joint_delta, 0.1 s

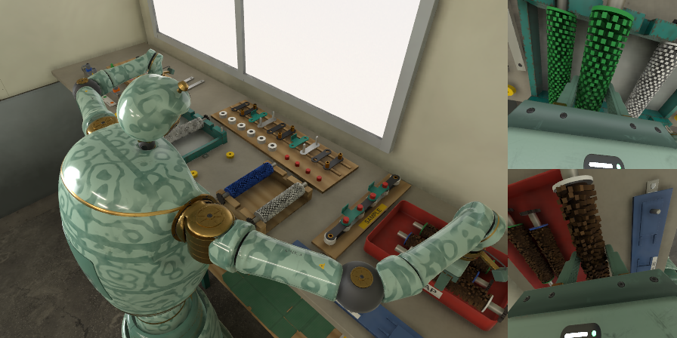R joints 97 72 -77 60 124 -117 -66, 492 -623 119, 5 0 -100, -100 -4 -5, 47. L joints 104 84 -92 81 -126 112 141, 437 589 98, 0 0 -100, 0 -100 0, 47. Torso joints 267. Base. Camera -162 -661 888, 50 56 -66, 73 -68 -2

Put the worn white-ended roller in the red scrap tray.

R475456513486455578488483 L479501498501518466516483 B500500500
